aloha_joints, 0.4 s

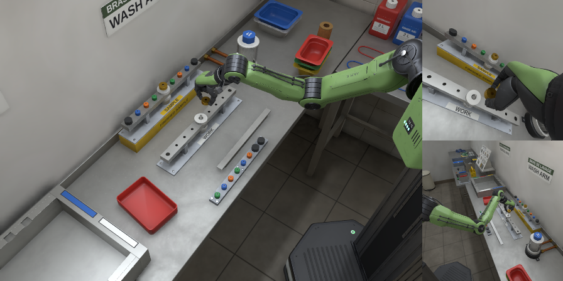R joints 32 25 86 -90 37, 603 -399 155, 0 0 -100, 70 -71 0, 15, tips 15 26 124, 15 67 125, 6 45 63, -10 42 56. Torso joints 776. Base. Camera 707 588 1183, -8 -61 -79, -99 11 1
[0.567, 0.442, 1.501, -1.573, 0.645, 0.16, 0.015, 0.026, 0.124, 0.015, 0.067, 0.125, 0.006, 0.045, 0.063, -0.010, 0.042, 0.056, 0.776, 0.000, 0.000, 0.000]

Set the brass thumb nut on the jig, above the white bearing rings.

[0.565, 0.445, 1.503, -1.573, 0.646, 0.00, 0.016, 0.040, 0.120, 0.017, 0.053, 0.121, 0.006, 0.045, 0.063, -0.010, 0.042, 0.056, 0.776, -0.012, 0.000, 0.029]
